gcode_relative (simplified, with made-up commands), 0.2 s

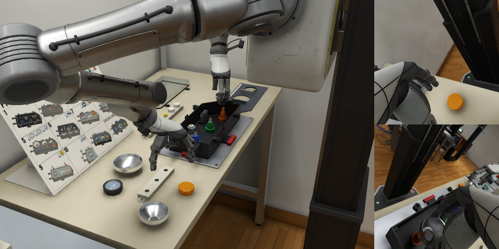R 339 -352 114, 0 0 -100, -41 91 0, 49, tips 13 16 134, 26 82 136, 7 82 135, -11 47 60. L 310 110 105, 1 -1 -100, 58 81 0, 90, tips 10 2 133, 25 -104 135, 7 -104 135, -11 -43 71. Base. Camera -113 905 694, 38 -80 -47, -90 -43 -1

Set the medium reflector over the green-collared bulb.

T1 G91 G1 X-1.5 Y2.5 Z-2.8 A0.0 B0.0 C0.8 S34.7
T2 G91 G1 X-3.0 Y46.8 Z-6.7 A0.0 B0.0 C-0.6 S90.9
